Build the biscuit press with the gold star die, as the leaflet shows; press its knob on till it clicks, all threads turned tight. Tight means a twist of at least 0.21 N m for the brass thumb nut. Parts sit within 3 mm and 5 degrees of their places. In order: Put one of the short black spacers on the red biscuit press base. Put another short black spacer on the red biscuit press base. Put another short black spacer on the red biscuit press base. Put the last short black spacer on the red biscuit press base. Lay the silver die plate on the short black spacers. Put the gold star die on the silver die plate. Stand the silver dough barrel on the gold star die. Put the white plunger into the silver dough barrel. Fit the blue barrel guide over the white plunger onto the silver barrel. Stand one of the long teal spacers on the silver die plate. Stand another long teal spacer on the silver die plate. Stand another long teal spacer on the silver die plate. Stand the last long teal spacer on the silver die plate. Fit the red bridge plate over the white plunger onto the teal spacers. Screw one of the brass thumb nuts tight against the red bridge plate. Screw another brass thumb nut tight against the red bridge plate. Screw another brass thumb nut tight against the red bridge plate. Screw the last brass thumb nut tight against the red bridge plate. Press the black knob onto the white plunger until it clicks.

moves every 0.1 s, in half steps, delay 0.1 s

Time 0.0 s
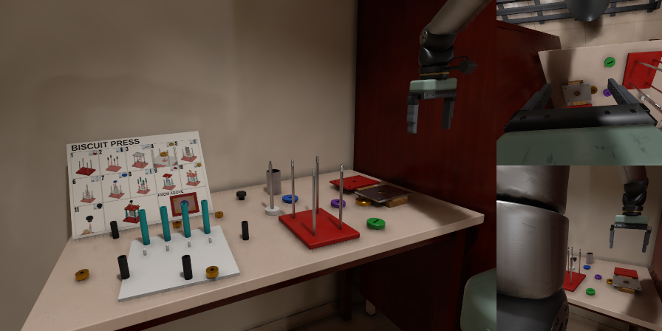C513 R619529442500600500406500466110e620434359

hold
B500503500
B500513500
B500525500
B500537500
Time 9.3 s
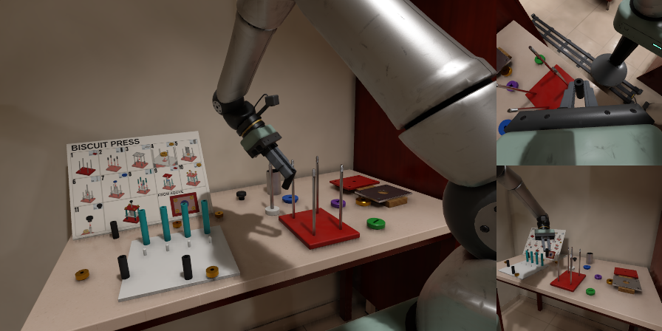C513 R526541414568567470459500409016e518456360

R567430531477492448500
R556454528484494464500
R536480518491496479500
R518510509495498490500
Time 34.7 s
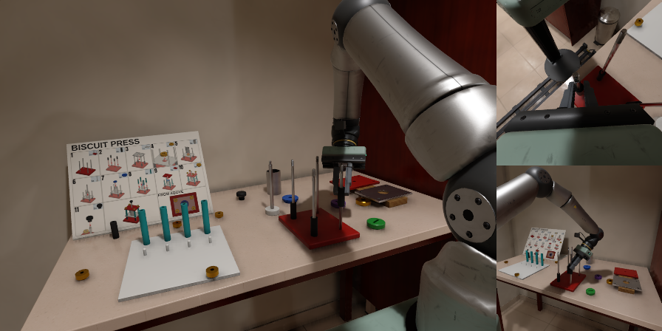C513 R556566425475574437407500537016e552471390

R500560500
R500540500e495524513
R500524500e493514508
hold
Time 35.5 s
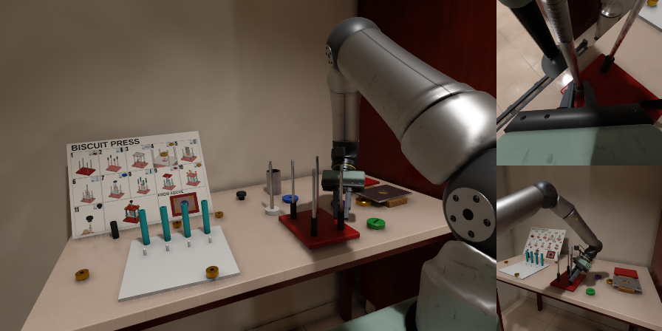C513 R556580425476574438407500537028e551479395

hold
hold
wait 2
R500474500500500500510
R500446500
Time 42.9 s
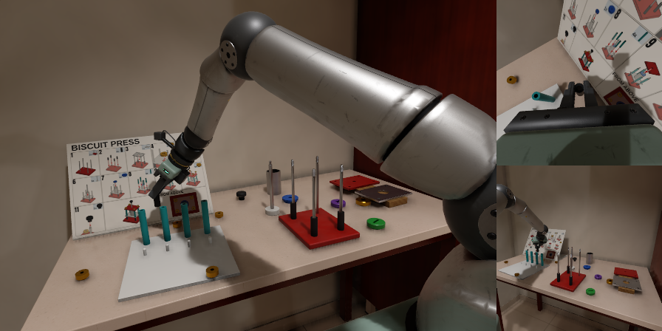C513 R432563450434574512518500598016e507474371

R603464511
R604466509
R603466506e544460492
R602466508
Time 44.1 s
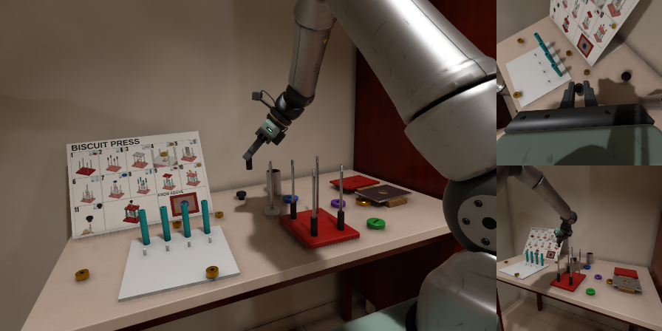C513 R499542454434574513520500598016e537453368

R604472502
R604474502
R607474501
R603476500
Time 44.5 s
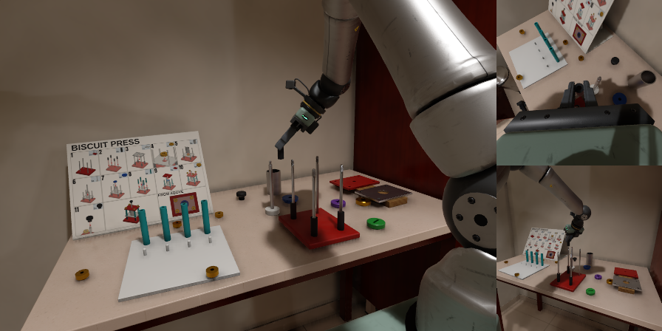C513 R522535455434574513520500598016e545450368

R596478501
R574486499
R546496497
R520512499
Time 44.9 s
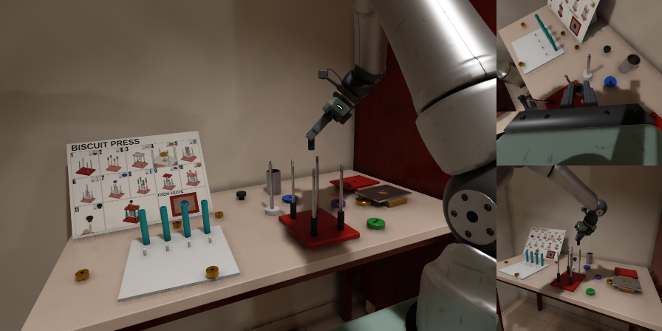C513 R543531455434574513520500598016e553450369

R506526500
R498520499
R498506499501502498500
hold
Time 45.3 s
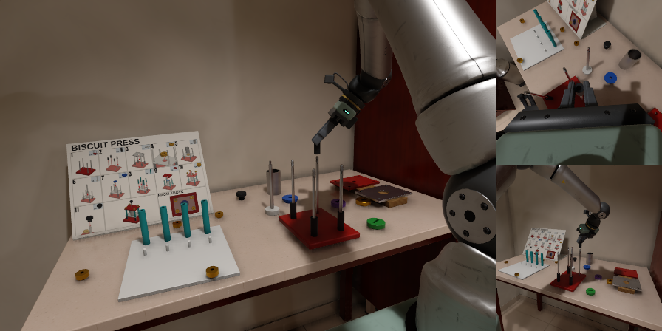C513 R545534455434574513520500598016e554451371

R500500500500500500500
R500500500
hold
hold
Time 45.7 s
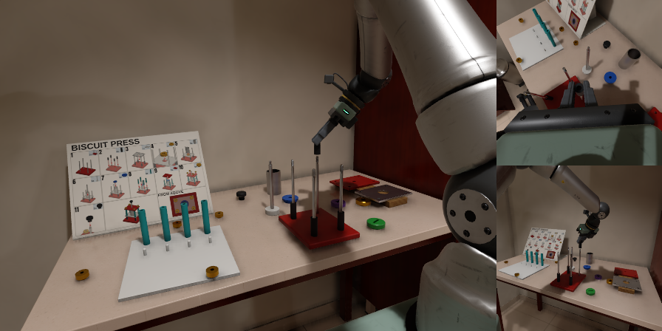C513 R545534455434574514520500598016e554451371

R500506500
R503514499
R503516499
R500512500
hold
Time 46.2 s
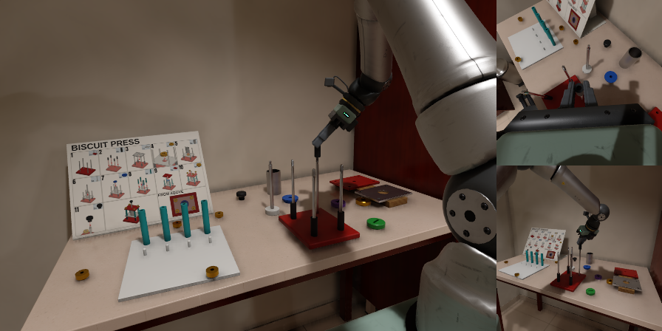C513 R546536454434574514520500598016e554452372

R500502500
hold
hold
R503506499500500504500
R504512500501500509500
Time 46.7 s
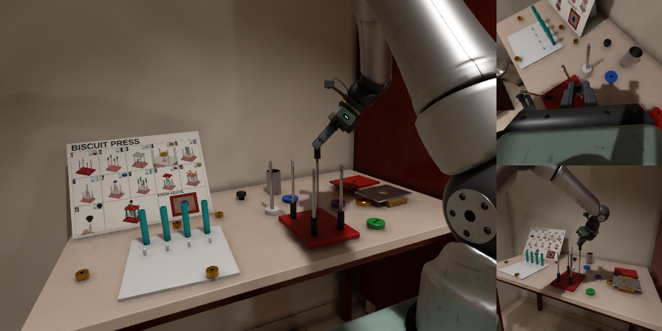C513 R545537454434574514520500598016e554452372

R504518500
R503520499
hold
R503506499
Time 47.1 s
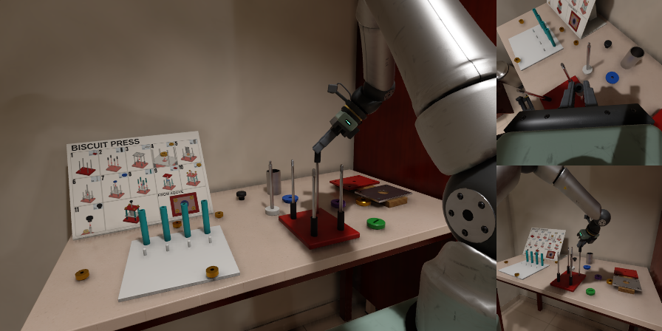C513 R546541454431571514520500598016e555454374

R503502499
hold
R503502499
R500512500500500496500
R499528502499500491500e484510509
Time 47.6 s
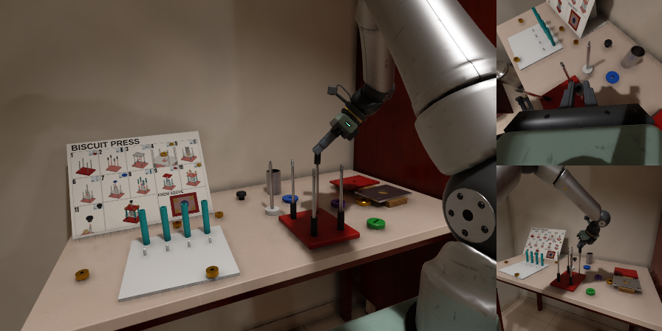C513 R546541454431571514520500598016e555454374

R499552502498500493500
R500570500
R500580500
R500584500
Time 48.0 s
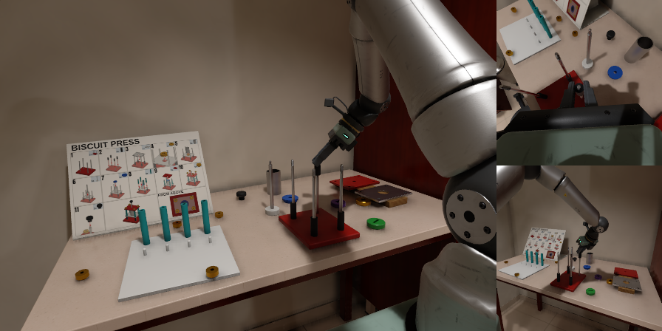C513 R546554455434574513520500598016e554460380

R500586500
R500582500
R500572500
R500560500e496534526
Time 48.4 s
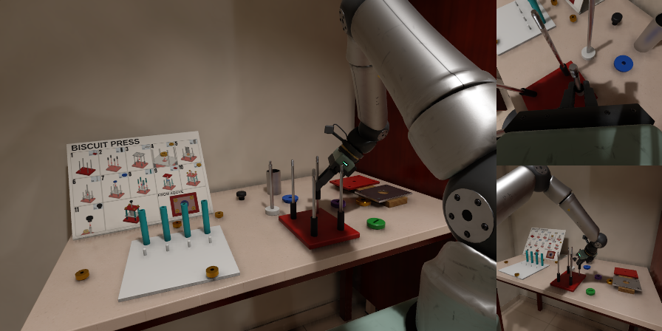C513 R545573455434574513520500598016e555468388

R500540500
R500524500
R500510500
hold
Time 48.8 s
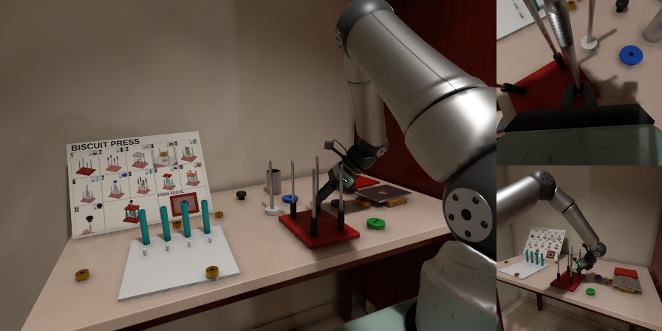C513 R546580455434574514520500598016e554472391

hold
R500502500500500500514
hold
hold
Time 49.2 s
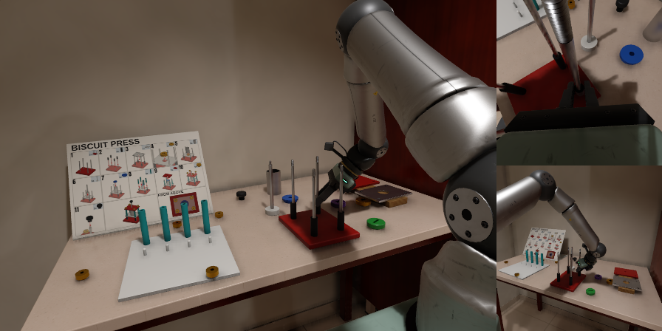C513 R546581455434574514520500598030e554472391

hold
hold
hold
R512486498500500500526
R525476497499498497500
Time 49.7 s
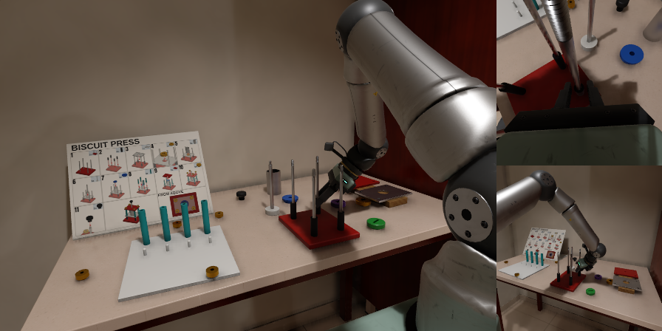C513 R546580454434574514520500598033e554472391

R543480504498496493500
R559490515498490488500
R577494522497484480500
R592496528496478471500
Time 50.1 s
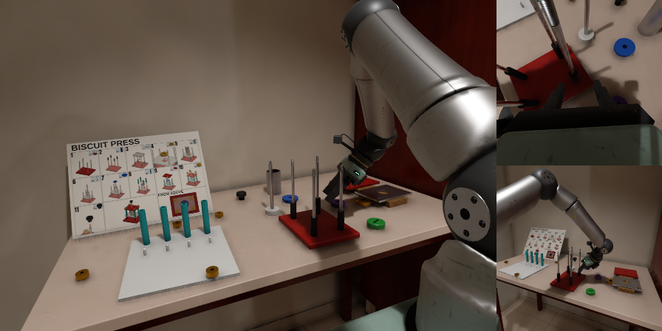C513 R557577456439579509515500599056e557472391

R597496532498474467500
R602498531499470465500e505542526
R601500533502470462500
R600500535505470461500
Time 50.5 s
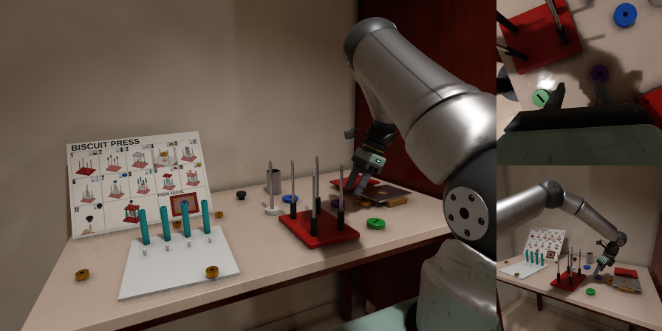C513 R579576463460592498494500600056e559479396

R602500536506470462500
R602500536508470464500
R598502536508474469500
R589502535508480473500
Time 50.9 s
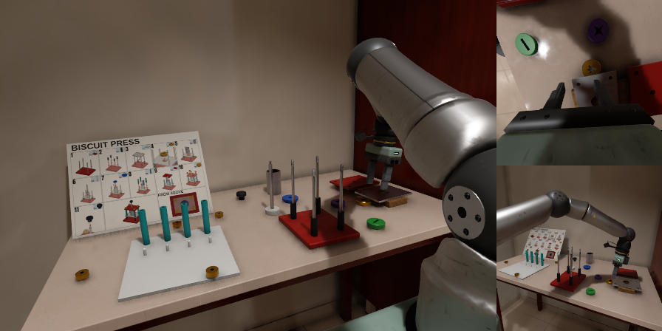C513 R601576471488599496471500596056e563487400

R569506527507486481500
R545508518504492489500
R522520509
R505528504
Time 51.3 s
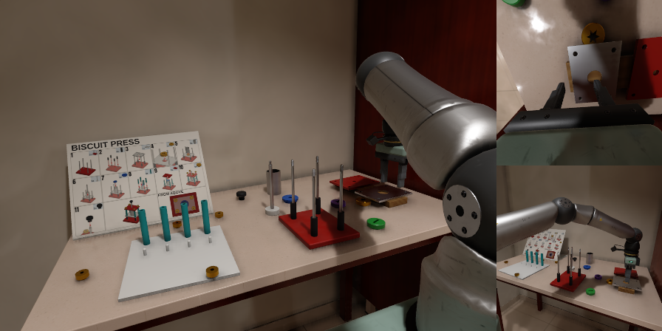C513 R614577476500600500463500593056e568493402

R500520500
hold
hold
hold
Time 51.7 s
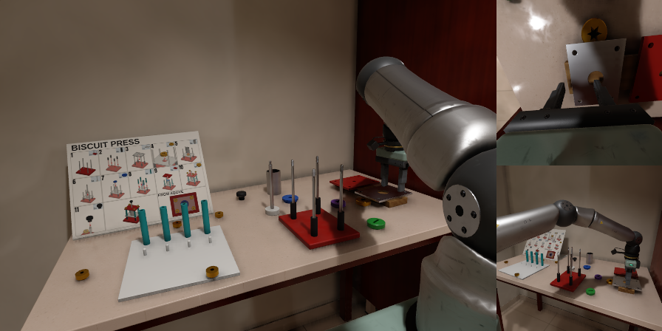C513 R615581476500600500463500593056e569496403

hold
R498518499500498500500
R498534499500496500500
R498534499
R500524500
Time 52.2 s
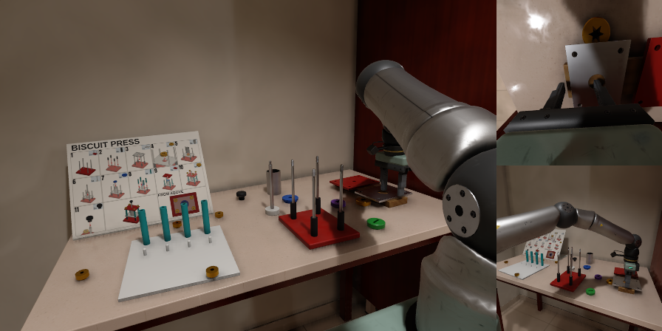C513 R614585476500600500461500592056e569497403

R500512500
hold
hold
hold
R500500500500500500460
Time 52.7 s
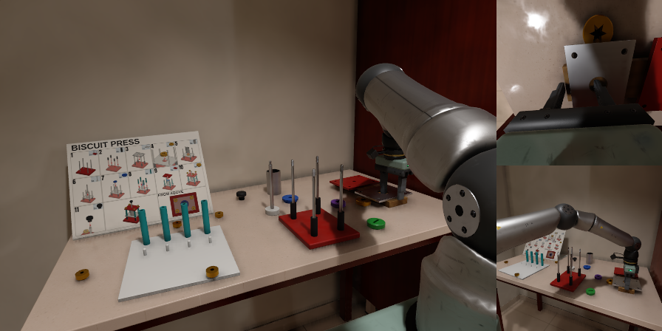C513 R614587476500600500461500592056e569499404

R500500500500500500460
R500500500500500500460
R500500500500500500490
R500500500500500500490
R500500500500500500490
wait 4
R498472499500496500500e493488497
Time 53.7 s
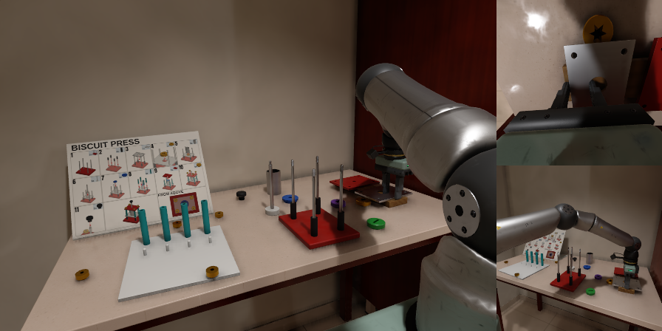C513 R614587476500600500461500592037e569499404

R494442498500490500500e488470491
R482414491502480501500e481444482
R469404481500468500500
R453404473500458500500
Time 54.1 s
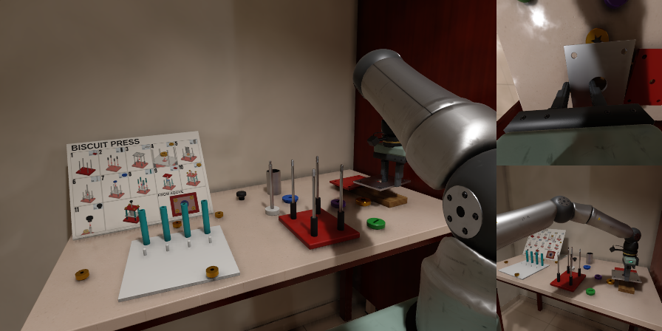C513 R612574475500600500451500587037e567492402

R440416468500450500500
R431424462500446500500
R424430457500442500500
R421438454500440500500
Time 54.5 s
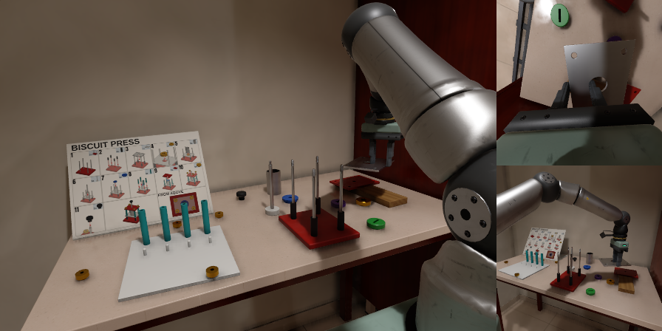C513 R596554466500600500418500557037e555469389

R418444453498440499500
R416450452498440499500
R412454450499440502500
R410458450499444502500e472448435
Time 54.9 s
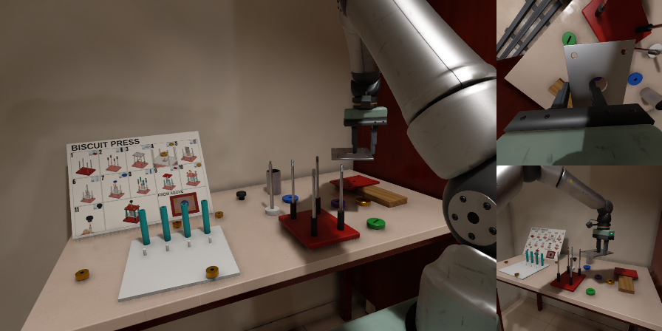C513 R580544456501600500402501520037e550458378

R410464450500448500500
R408472449500452500500
R412480450499458502500
R429494461499470502500
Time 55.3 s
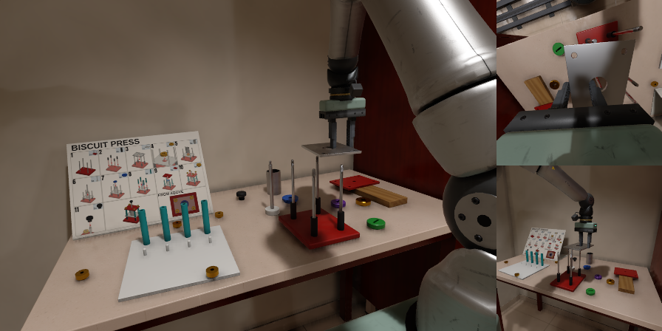C513 R558537444500600501403500477037e544446360

R451510472497482501500
R475524486498492499500
R491532496500496500500
R498522499
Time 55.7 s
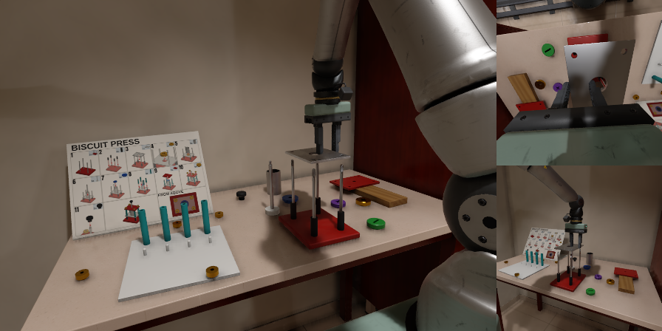C513 R551540440501600500405501469037e542444358

hold
hold
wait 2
R501506498
R501512498
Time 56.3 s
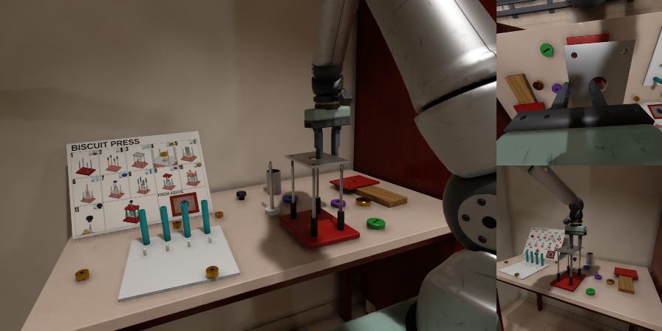C513 R551543440501600500405501468037e542445359

R500512500499498502500
R500510500
R500506500
hold
